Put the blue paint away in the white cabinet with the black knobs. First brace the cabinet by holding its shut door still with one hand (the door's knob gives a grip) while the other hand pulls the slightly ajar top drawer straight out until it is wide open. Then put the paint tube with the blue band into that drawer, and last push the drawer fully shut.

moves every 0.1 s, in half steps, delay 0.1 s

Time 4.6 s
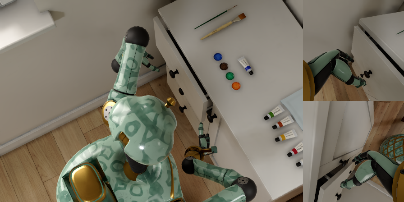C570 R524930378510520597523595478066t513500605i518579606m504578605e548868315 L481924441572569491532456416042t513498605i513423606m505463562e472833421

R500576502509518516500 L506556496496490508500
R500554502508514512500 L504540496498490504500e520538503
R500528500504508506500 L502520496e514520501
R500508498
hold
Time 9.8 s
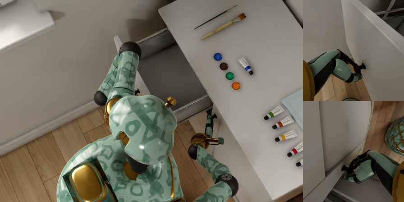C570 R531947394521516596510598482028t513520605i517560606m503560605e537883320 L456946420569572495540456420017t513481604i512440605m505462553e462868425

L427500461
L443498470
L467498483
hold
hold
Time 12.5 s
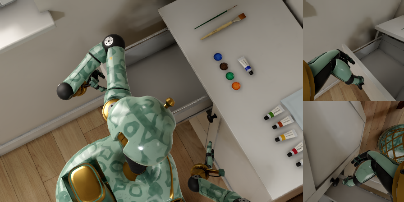C570 R531944365521516596510598482050t512508605i518570606m503570605e548882302 L439907419563577496522477405028t512489604i513433605m505463562e452856427

Re502500492 L587460535512530496500e583428485
L589468534510530496500e581420473
L591476532508528496500e574416461
L593482532508528498500e564422451
L595484530508528498500e564446447
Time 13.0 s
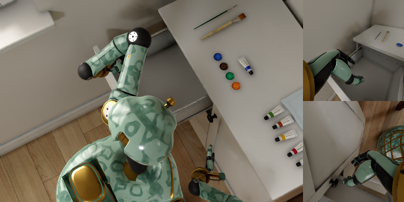C570 R531944363521516596510598482050t512508605i518570606m503570605e549882299 L463898428562577485494486401028t512489604i513433605m505463562e473835421

L597488528506528498500
L599492528506528498500
L599496526504528498500
L599498524504530498500
L599498522506530498500
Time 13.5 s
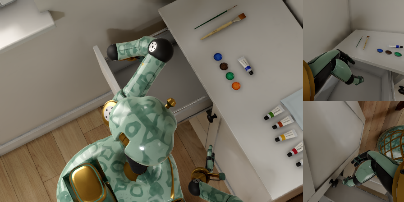C570 R531944363521516596510598482050t512508605i518570606m503570605e549882299 L488896435558577474470490405028t512489604i513433605m505463562e490827408

L599498520506530498500
L601500518504530498500e533520479
L604500514504530498500
L604502510506532498500
L602502506508534496500
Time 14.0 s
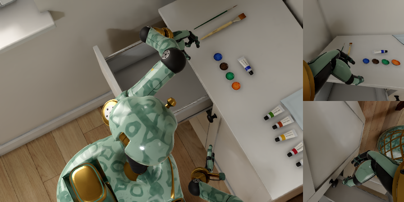C570 R531944363521516596510598482050t512508605i518570606m503570605e549882299 L518896441547578459441493420028t512489604i513433605m505463562e498830401

L602502502508532496500
L602502498508532496500
L602500490510534494500
L603500482510532492500
L587502481510526492500
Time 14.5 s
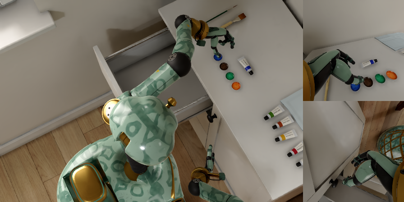C570 R531944363521516596510598482050t512508605i518570606m503570605e549882299 L543896441535581452420499440028t512489604i513433605m505463562e502838401

L565502481508520492500
L539500484506512492500
L514500491
L502500494500500498500
hold
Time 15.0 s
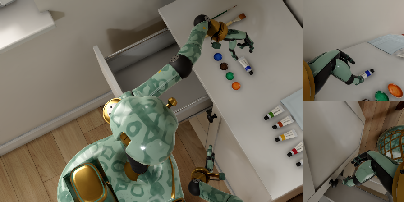C570 R531944363521516596510598482050t512508605i518570606m503570605e549882299 L559897438531582452411507454028t512489604i513433605m505463562e503846403

Lt501498500i500502500
L502510488t501496500i500503500
L507526476500498500500t501499500i500501500
L511538470t500496500i500504500
L513544471t500499500i500501500
L511540476t500495500i500505500
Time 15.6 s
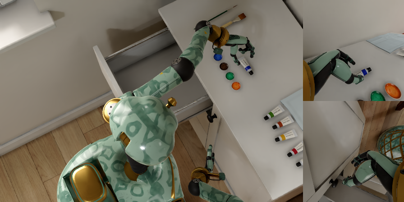C570 R531944363521516596510598482050t512508605i518570606m503570605e549882299 L560901435532582452412507453025t513487605i513435605m505463562e505848401

L507528484t499500500i500499500
L500514490
Lt500502500
hold
Lt499503500
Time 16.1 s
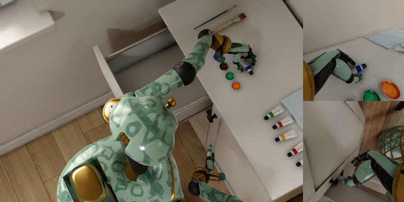C570 R531944363521516596510598482050t512508605i518570606m503570605e549882299 L563909431532582452412507453021t513483604i513436605m505463562e506851400

L498502496t499500500i500502500
Lt499496500i500505500
hold
Li500505500
R500500498 Lt499496500i500505500
Lt499496500i500505500
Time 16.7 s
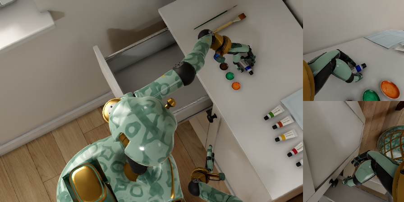C570 R531944363521516596510598482050t512508605i518570606m503570605e549882299 L563909431532582452412507453017t514482604i513440605m505463562e506851400

Li500505500
Lt499496500i500505500
Lt498495500i500505500
Li500506500
Lt498499500i500502500
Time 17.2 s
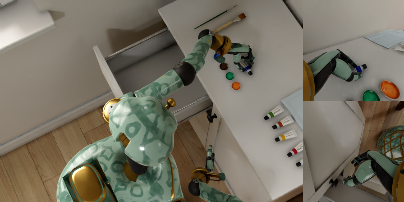C570 R531944363521516596510598482050t512508605i518570606m503570605e549882299 L563909431532582452412507453010t514478605i513447606m505463562e506851400

Lt499494498i501506498m500500499
Lt499489497i502511496m500500497
Lt499485496i502513495
Lm500500497
L498486496i502513496m500500497
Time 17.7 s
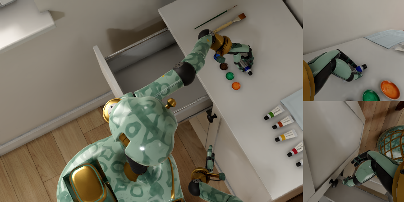C570 R531944363521516596510598482050t512508605i518570606m503570605e549882299 L563909431532582452412507453008t514477605i513450605m505463560e506851400

L498468496
L480458491502500498500t501488497i502510497m500500497
L453458484502500496500t501492498i501506498e507458476
L445468480i501507498m500500498e505466478
L451482482t501490498i501509497m500500498e498474490
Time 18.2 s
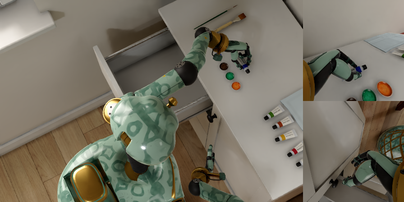C570 R531944363521516596510598482050t512508605i518570606m503570605e549882299 L558901430533582453412509453008t513477605i513449606m506463556e507843396

L468492489t502489497i502511496m500500498e498488498
Lt502488497i502512496
L496500498t501490497i501509497m500499498
Lt501493498i501506498m500499499
Li501506498m500500501
